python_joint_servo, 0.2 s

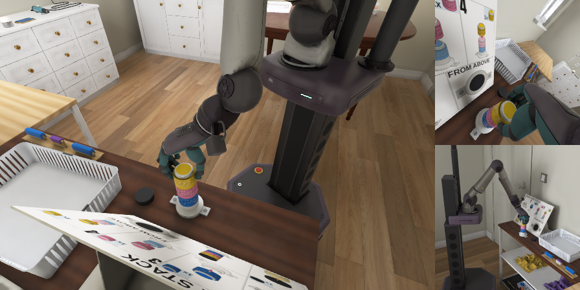R joints 7 39 27 115 93 -47 -46, 511 28 129, 1 1 -100, 68 -74 0, 43, tips 14 16 124, 21 75 125, 4 74 125, -12 69 122, -28 71 109. Torso joints 685. Base. Camera 671 338 525, -48 -57 -67, -76 65 -1
arm.servo_j([0.124, 0.689, 0.469, 2.012, 1.616, -0.823, -0.802])
arm.gripper.move(0.043)
arm.move_thumb(0.014, 0.016, 0.124)
arm.move_index(0.021, 0.075, 0.125)
arm.move_middle(0.004, 0.074, 0.125)
arm.move_ring(-0.012, 0.069, 0.122)
arm.move_little(-0.028, 0.071, 0.109)
torso.move(0.685)
base.move(0.000, 0.000, 0.000)

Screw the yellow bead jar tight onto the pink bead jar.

arm.servo_j([0.039, 0.810, 0.475, 1.755, 2.062, -1.186, -0.590])
arm.gripper.move(0.028)
arm.move_thumb(0.018, 0.035, 0.121)
arm.move_index(0.020, 0.065, 0.123)
arm.move_middle(0.004, 0.070, 0.124)
